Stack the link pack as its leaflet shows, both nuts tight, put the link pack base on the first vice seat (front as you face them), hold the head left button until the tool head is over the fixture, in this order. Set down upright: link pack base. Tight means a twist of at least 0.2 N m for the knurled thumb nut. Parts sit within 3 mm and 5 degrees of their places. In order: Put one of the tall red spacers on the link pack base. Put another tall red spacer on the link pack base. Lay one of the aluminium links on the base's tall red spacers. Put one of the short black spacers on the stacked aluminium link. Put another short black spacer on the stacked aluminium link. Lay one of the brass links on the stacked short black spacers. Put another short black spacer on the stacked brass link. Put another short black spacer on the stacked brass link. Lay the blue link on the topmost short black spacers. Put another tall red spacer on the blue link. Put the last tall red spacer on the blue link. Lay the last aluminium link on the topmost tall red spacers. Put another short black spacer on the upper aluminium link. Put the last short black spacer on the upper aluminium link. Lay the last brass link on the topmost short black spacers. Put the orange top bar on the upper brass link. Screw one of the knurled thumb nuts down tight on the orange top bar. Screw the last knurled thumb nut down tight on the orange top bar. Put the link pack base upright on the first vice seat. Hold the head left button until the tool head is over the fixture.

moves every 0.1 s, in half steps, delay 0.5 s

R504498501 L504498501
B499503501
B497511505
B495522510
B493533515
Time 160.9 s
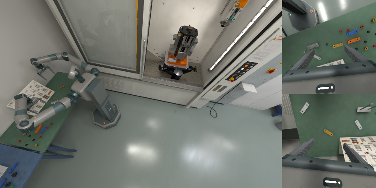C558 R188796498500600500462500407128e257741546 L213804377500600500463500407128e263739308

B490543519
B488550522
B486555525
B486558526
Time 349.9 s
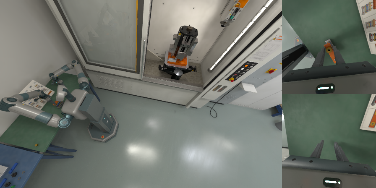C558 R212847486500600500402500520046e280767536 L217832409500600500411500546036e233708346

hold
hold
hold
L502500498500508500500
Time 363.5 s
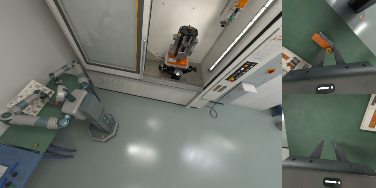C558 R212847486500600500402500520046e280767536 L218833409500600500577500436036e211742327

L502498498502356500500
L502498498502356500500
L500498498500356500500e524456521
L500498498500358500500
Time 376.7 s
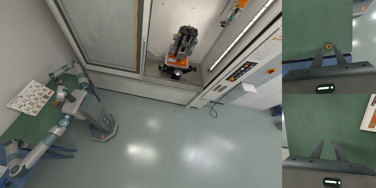C558 R212847486500600500402500520046e280767536 L201855278500600500598500481043e269773228

hold
hold
hold
hold
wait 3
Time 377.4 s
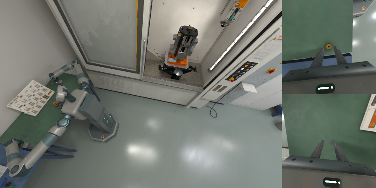C558 R212847486500600500402500520046e280767536 L201855279500600500598500481043e269772228

L503512507
L504526513
L504536513
L504536509
L503524505
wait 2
L502500500500500500471
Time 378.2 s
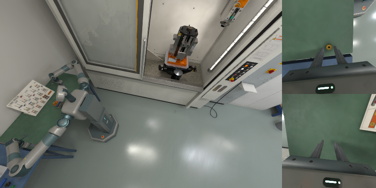C558 R212846486500600500402500520046e280767536 L201858280500600500598500481043e267773229

hold
hold
hold
hold
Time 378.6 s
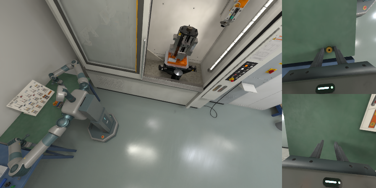C558 R212847486500600500402500520046e280767536 L202862280500600500598500481043e267773229

hold
L502470513e493484505
L503446527
L502430564
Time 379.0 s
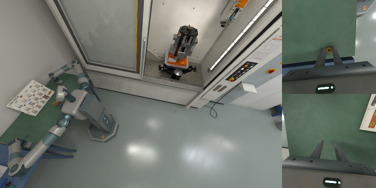C558 R212847486500600500402500520046e280767536 L202862280500600500598500481026e266773229

L505432599
L503444627
L505454640e408454561
L506462646e402448574
L505466648
L505468650
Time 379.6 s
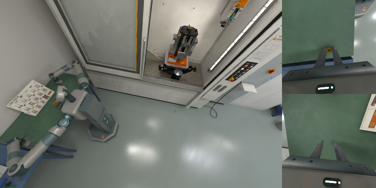C558 R212846486500600500402500520046e280767536 L202855286500600500598500481026e263769231

L505468650
L507468650e405458608
L507468650e413454611
L507468650e417458620
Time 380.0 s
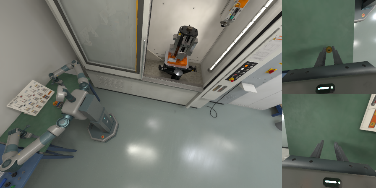C558 R212847486500600500402500520046e280767536 L202847308500600499598500481026e248762242

L505468650e422464625
L505468650e430466629
L505470648e437468632
L505470648e445472636
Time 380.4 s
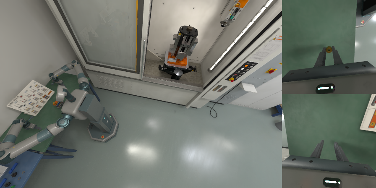C558 R212847486500600500402500520046e280767536 L202843331500600499598500481026e233755258

L505470648e452474637
L505468648
L507468648
L505468648
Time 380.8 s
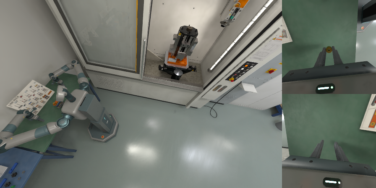C558 R212847486500600500402500520046e280767536 L202838355500600499598500481026e221748278

L505470648
L504470644e489490638
L505472638e496492632
L505474619e502494615
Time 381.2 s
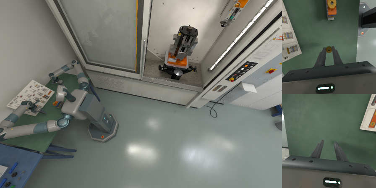C558 R212847486500600500402500520046e280767536 L202833379500600499598499481026e214744300

L506478595e503500590
L504484560e503502558
Le500504529
hold
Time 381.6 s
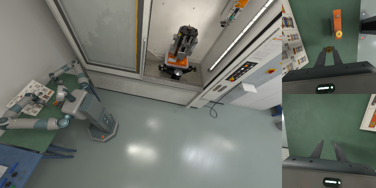C558 R212847486500600500402500520046e280767536 L202829402501600499598499481026e211742323

hold
hold
hold
hold
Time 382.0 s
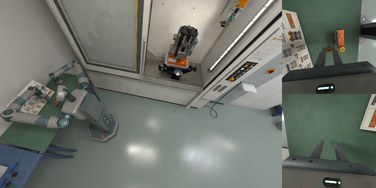C558 R212847486500600500402500520046e280767536 L203826417500600499598500481026e211742334

hold
L501498494
hold
hold
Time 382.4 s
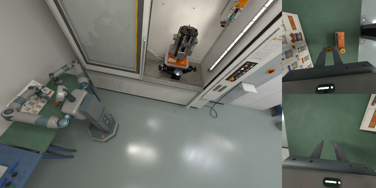C558 R212847486500600500402500520046e280767536 L203826418500600500598500481026e211742334

hold
hold
hold
hold
hold
